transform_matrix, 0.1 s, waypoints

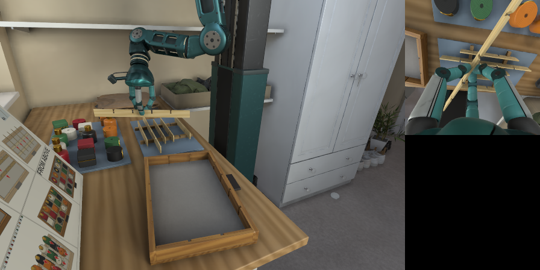R 239 -50 901, 0 -1 -100, -38 -93 1, 0, tips 0 -12 153, 6 3 152, -6 3 152. Base. Camera 382 768 1179, -39 -82 -42, -91 42 3
matrix: 0.925 -0.379 0.001 0.239 -0.379 -0.925 -0.011 -0.050 0.005 0.010 -1.000 0.901; gripper: 0.000; thumb: 0.000 -0.012 0.153; index: 0.006 0.003 0.152; middle: -0.006 0.003 0.152
base: 0.000 0.000 0.000

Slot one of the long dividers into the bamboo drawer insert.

matrix: 0.987 -0.159 0.002 0.255 -0.159 -0.987 -0.001 -0.013 0.002 0.001 -1.000 0.901; gripper: 0.006; thumb: 0.000 0.006 0.143; index: -0.012 -0.007 0.138; middle: 0.012 -0.007 0.138
base: 0.001 0.000 0.001
